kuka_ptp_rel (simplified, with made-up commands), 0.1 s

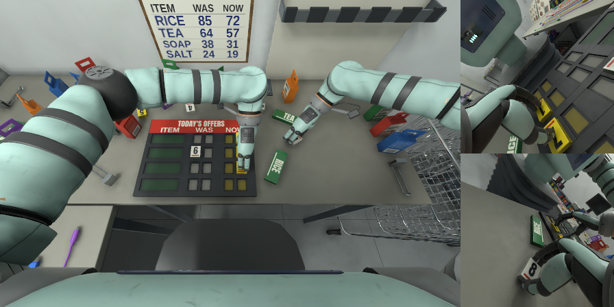R joints 71 65 -78 92 147 -81 -70, 441 -213 16, 0 0 -100, -54 84 0, 32, tips 13 14 104, 18 59 105, 4 60 105. L joints 88 19 -83 78 154 -107 -73, 359 -37 35, -4 0 -100, 100 0 -4, 44, tips 14 -10 104, 18 -66 105, 4 -67 105. Torso joints 221. Base. Head 0 54. Camera 138 -1 504, 45 0 -89, 0 -100 0

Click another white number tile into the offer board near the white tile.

R: PTP_REL {A1 0.00, A2 0.04, A3 0.01, A4 0.06, A5 -0.01, A6 0.02, A7 0.01}
R: GRIP(17.6)
L: PTP_REL {A1 0.01, A2 0.02, A3 0.00, A4 0.06, A5 -0.01, A6 0.03, A7 0.03}
L: GRIP(41.8)
